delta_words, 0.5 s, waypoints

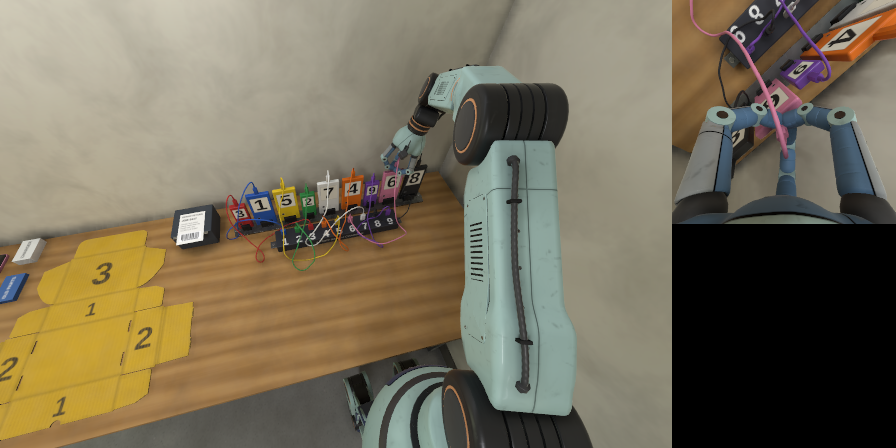R 181 567 616, -28 96 -3, -55 -13 82, 0, tips 0 -9 130, 6 2 130, -3 8 130. Base. Camera 1509, 0 81 58, 100 0 0

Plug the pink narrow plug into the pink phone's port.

R up 1 away 2 tipaway 1 cw 2 open 7t500515490i481492482m516484482 B500500500
